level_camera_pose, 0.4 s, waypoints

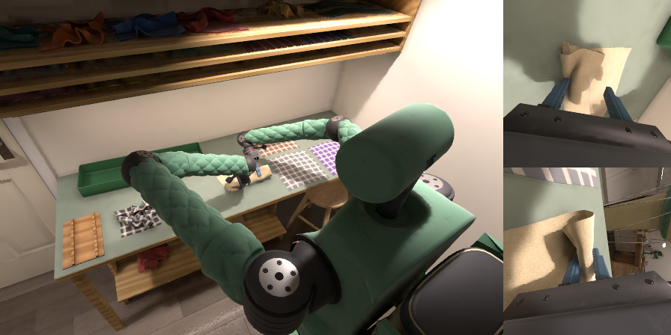R 77 1010 1041, 36 57 -74, 25 -82 -51, 21. L -28 1011 992, -20 90 40, -40 -45 80, 66. Base. Camera 1045, 3 68 74, 100 -4 0
R519752510536557426525418449021 L493753498480590540460455580066 B500500500

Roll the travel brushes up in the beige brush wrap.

R519754511536557426525418449029 L493751497483592534459462583073
